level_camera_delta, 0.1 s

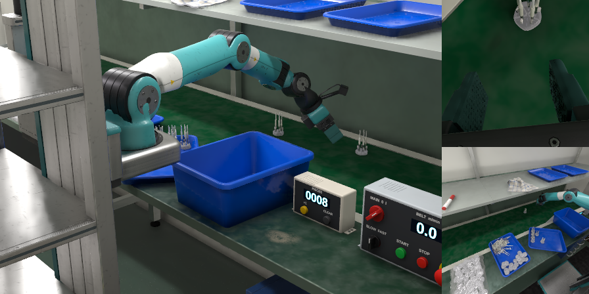R 316 667 1828, 60 80 5, 11 -2 -99, 64. Camera 726, -1 36 93, 100 2 0

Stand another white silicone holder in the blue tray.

R514499494502502502500
